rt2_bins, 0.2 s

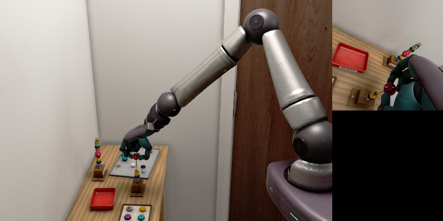R 460 -375 124, 0 1 -100, 83 -56 0, 8, tips 18 30 106, 18 63 108, 6 44 69, -10 41 61, -21 40 55. Base. Camera 655 788 829, -23 -88 -41, -97 26 -2

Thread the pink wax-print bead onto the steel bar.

0 129 129 110 136 123 128 239 128 128 128 128 128 128 128 128 128 128 128 128 128 128 128 128 128 128
